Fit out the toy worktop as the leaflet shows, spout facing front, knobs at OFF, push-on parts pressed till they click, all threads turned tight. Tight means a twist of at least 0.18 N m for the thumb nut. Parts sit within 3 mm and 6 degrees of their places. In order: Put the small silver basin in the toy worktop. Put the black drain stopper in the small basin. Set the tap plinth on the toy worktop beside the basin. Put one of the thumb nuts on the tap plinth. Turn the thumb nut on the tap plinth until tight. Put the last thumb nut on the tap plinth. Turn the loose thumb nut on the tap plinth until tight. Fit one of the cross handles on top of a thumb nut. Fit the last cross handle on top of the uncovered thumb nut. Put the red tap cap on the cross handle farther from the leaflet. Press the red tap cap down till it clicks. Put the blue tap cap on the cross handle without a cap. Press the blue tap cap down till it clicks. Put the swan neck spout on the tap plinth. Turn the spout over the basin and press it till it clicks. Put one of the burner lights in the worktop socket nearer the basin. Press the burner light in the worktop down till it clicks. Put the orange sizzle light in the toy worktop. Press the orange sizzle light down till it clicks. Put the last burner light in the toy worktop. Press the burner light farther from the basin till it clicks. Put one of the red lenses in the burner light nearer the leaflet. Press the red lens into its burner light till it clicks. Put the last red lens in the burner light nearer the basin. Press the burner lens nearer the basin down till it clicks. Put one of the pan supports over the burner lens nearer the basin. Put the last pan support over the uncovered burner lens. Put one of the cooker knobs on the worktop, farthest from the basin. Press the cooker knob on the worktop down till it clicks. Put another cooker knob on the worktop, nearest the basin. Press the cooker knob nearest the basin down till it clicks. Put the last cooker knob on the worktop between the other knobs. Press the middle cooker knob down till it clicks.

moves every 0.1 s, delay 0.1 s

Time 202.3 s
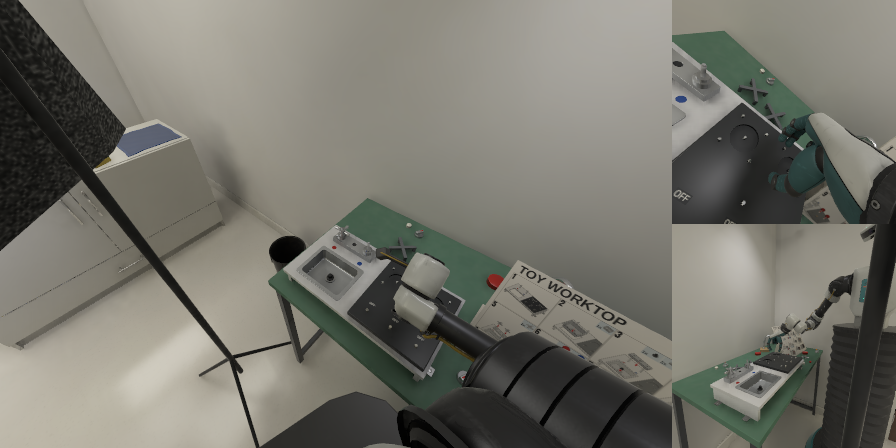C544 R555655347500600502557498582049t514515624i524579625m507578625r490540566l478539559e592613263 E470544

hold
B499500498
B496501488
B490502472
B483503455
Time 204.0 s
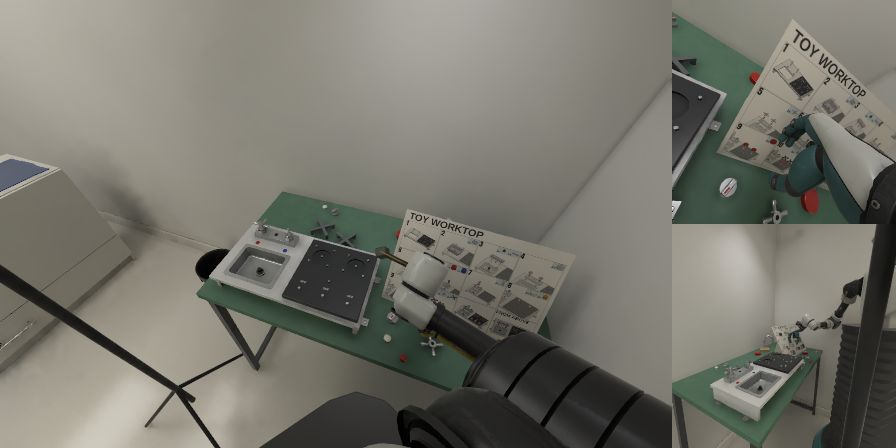C544 R555655348500600502557499582049t514515624i524579625m507578625r490540566l478539559e592613263 E470544

R503503490500502500500
R507509482500504500500
R512516472500507500500
R514520467499508500500
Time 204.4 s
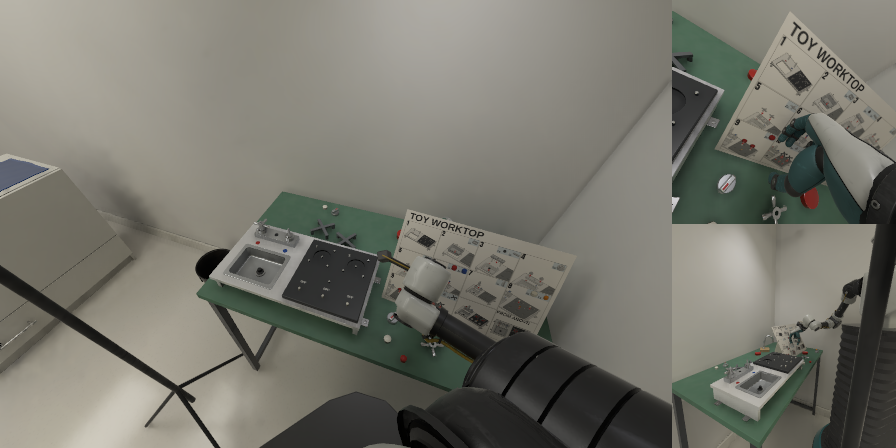C544 R557658343500600502560498580049t514515624i524579625m507578625r490540566l478539559e594611259 E470544

R516523463499509500500
R516523463499509500500
R516525464499509500500
R514526468499508500500
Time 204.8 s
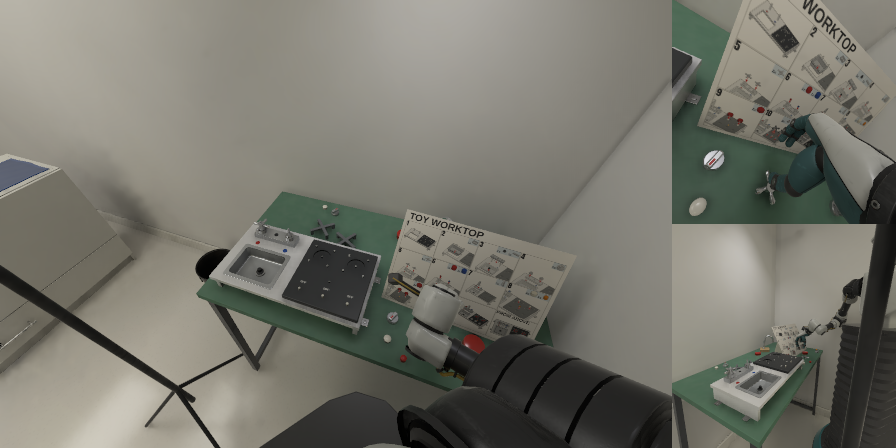C544 R564667329500600501569499572049t514515624i524579625m507578625r490540566l478539559e596609246 E470544

R510525477499506500500
R504520488500503500500
R500512496
hold
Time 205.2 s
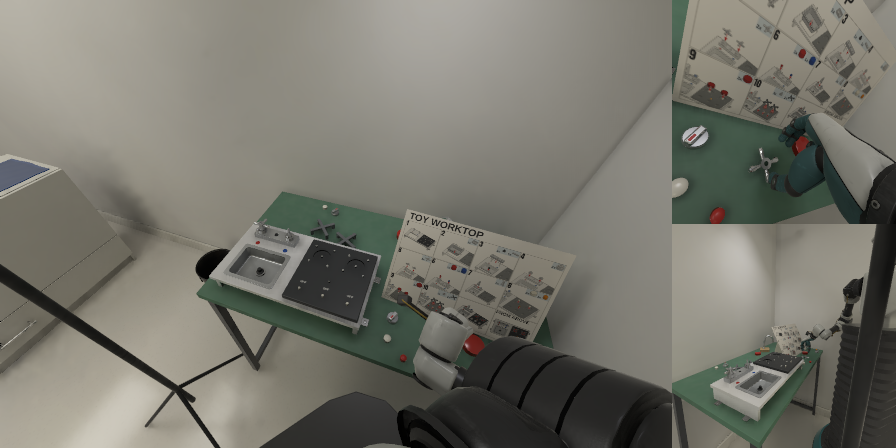C544 R568676321500600500574500567049t514515624i524579625m507578625r490540566l478539559e593611238 E470544

hold
hold
R499511502t501505500i500495500m500495500
R500523503
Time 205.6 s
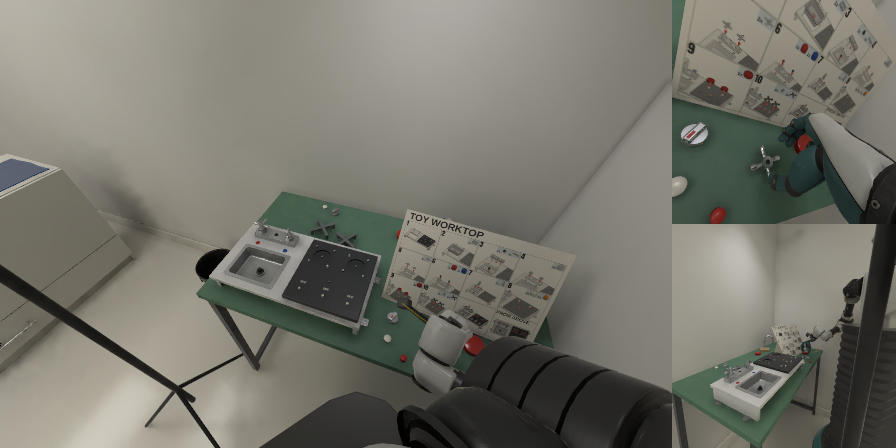C544 R568677321500600500574500567049t514515624i524579625m507578625r490540566l478539559e592612238 E470544

R499526503i500495500m500495500
R499521501t500503500i500499500
R498513501t500509499i500496500m500495499r500501498l501500499
R499508500t500502500i500498500m500498499r500501500l501500500
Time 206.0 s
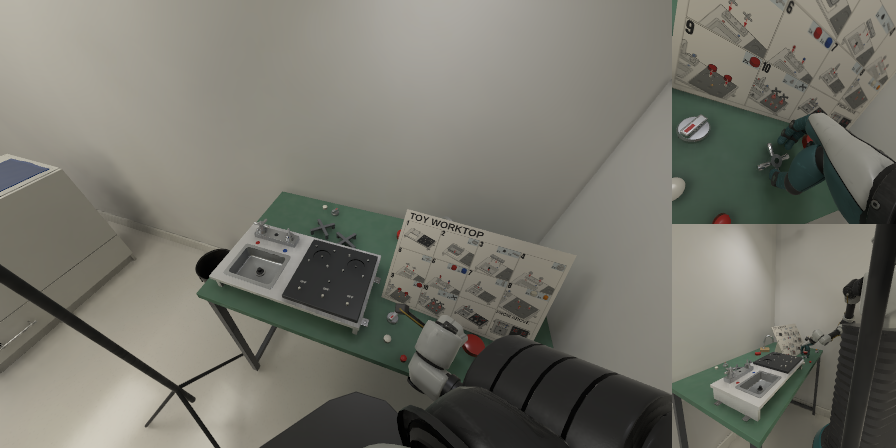C544 R568686322500600500574500567038t515520624i524574625m507573625r490540566l478539559e586617236 E470544

R499503500t500499500i500499500m500501500r500500501
Ri500501500l500500501
hold
Ri500501500
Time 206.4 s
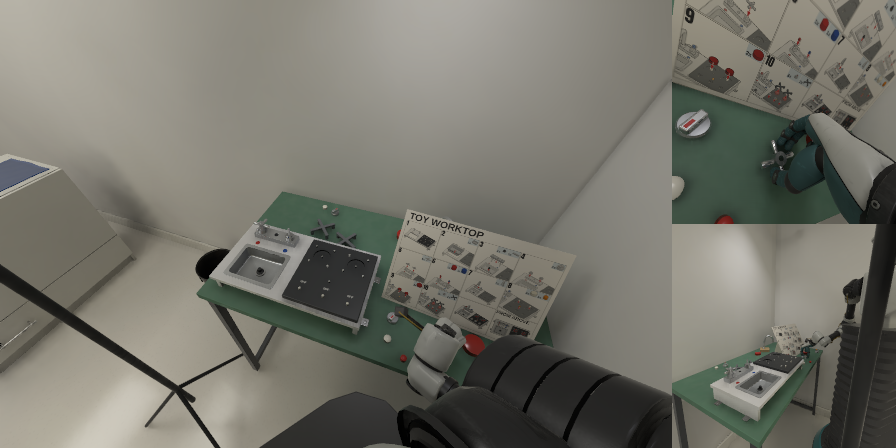C544 R568688322500600500574500567037t515521624i524573625m507573625r490540566l479539560e585617236 E470544

hold
Rt500504500i500495500m500495500
Ri500495500
Rt500504500i500495500m500495500
Rt500503500i500495500m500495500
Rt500503500i500495500m500495500
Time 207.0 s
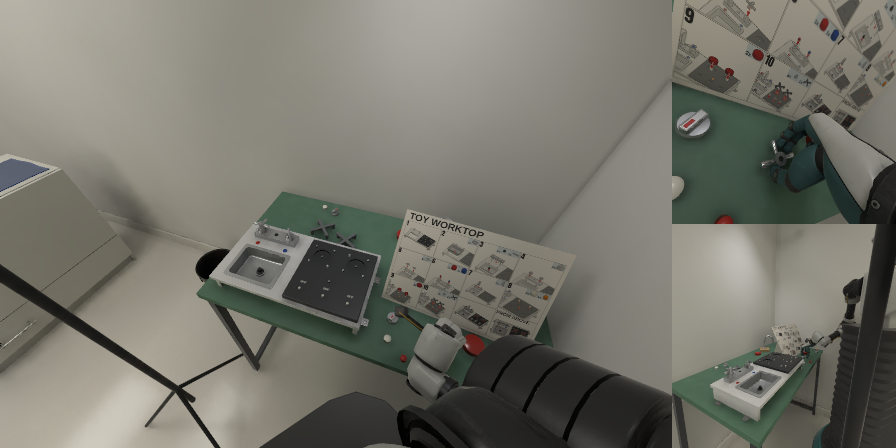C544 R568688322500600500574500567029t515524624i524568625m507568625r490540566l479539560e585617236 E470544

Rt500498500i500497500m500499500
Rt500507499i499497499m499497499r500500499l500500499
Rt501516496i499495498m499494497r500500497l500500497
Rt502523493i499492497m499491496
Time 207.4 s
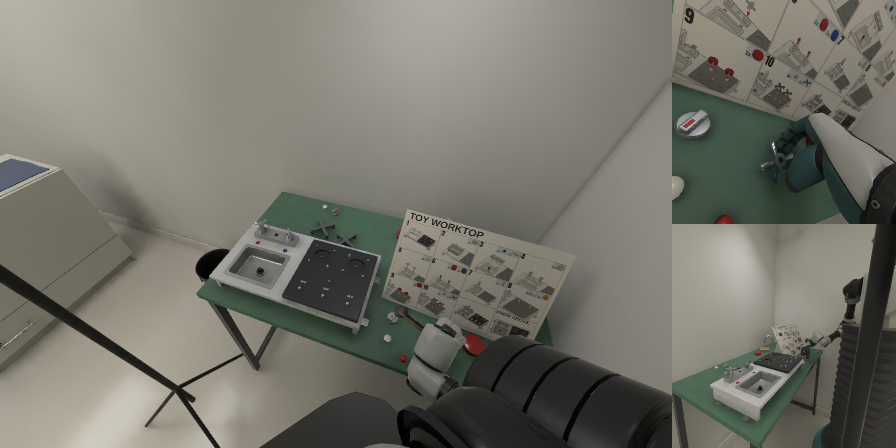C544 R568688322500600500574500567026t515525624i523565625m506566625r490540566l479539559e585617236 E470544

Rt502520494r500500497l501500497
R499497501t502520494i499490497m500489496r500500497l501501498
R498493501r500500497l501501498
R498480502499499500500r500500497l500500498
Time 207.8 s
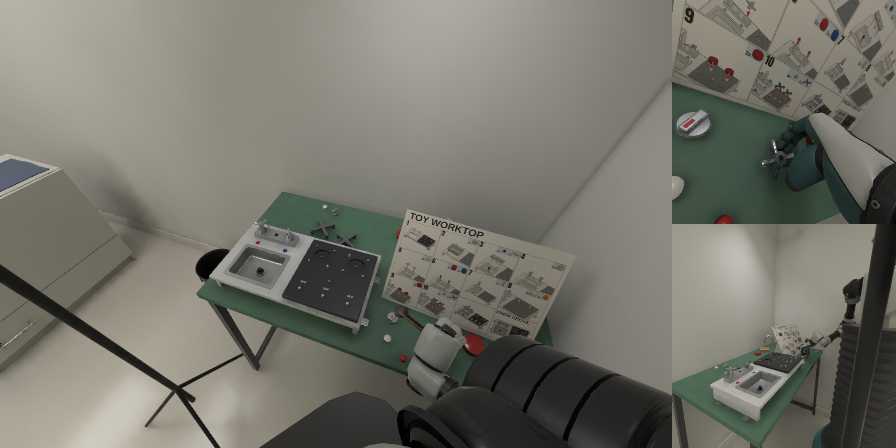C544 R568688322500600500574500567021t516529623i523563625m507565625r490540562l479540556e586617236 E470544

R497462504500497500500t501517495r500500497l500500498
R492451512500494500500
R483453524500491500500r500501497l500501498
R474465536499490500500
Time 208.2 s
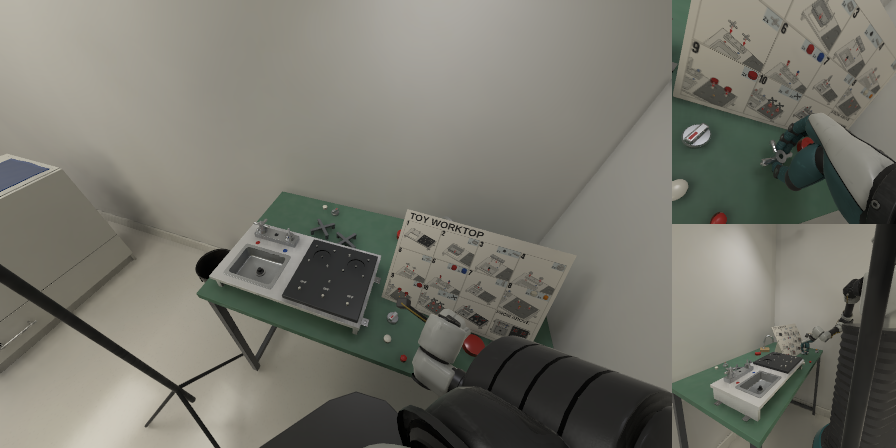C544 R566674325500600500570500571019t516530623i523562624m508564625r491540559l479540553e595609244 E470544

R468476544500488499500
R463484547500488499500t500516495r499501499l500501499
R461488546500488500500
R459488544500487500500
